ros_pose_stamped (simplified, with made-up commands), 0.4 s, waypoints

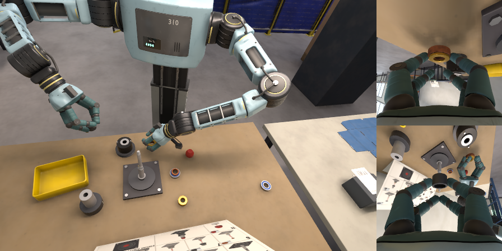R 442 -154 1085, 17 62 -76, -97 26 0, 22, tips 18 -18 131, 19 20 131, -19 7 127, -19 -7 127. L 331 -10 903, -16 -63 -76, 97 -24 -1, 37, tips 18 26 131, 19 -27 131, -19 -17 129, -19 16 129. Base. Camera 814 144 1544, -69 0 -73, -12 99 11
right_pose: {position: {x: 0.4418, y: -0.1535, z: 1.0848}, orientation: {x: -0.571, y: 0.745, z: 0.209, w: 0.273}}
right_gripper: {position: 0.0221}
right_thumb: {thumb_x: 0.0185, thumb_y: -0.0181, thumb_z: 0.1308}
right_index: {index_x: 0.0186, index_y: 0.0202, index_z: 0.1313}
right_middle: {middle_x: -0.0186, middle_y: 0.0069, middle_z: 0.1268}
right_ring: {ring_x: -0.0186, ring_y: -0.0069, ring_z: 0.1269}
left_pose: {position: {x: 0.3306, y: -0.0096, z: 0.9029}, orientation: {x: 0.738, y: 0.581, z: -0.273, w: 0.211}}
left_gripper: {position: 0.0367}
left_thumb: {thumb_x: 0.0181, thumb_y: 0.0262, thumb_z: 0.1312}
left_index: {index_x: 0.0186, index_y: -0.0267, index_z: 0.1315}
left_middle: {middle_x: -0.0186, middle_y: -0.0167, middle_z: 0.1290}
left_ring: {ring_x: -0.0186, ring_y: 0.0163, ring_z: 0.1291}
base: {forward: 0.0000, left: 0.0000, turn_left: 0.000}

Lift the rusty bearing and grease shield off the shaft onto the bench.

right_pose: {position: {x: 0.4416, y: -0.1532, z: 1.0854}, orientation: {x: -0.571, y: 0.745, z: 0.209, w: 0.274}}
right_gripper: {position: 0.0060}
right_thumb: {thumb_x: 0.0184, thumb_y: -0.0089, thumb_z: 0.1276}
right_index: {index_x: 0.0186, index_y: 0.0033, index_z: 0.1253}
right_middle: {middle_x: -0.0186, middle_y: 0.0043, middle_z: 0.1259}
right_ring: {ring_x: -0.0186, ring_y: -0.0046, ring_z: 0.1256}
left_pose: {position: {x: 0.3299, y: -0.0090, z: 0.8752}, orientation: {x: 0.742, y: 0.577, z: -0.271, w: 0.207}}
left_gripper: {position: 0.0205}
left_thumb: {thumb_x: 0.0181, thumb_y: 0.0172, thumb_z: 0.1288}
left_index: {index_x: 0.0186, index_y: -0.0118, index_z: 0.1273}
left_middle: {middle_x: -0.0186, middle_y: -0.0132, middle_z: 0.1281}
left_ring: {ring_x: -0.0186, ring_y: 0.0136, ring_z: 0.1281}
base: {forward: 0.0001, left: -0.0001, turn_left: 0.000}
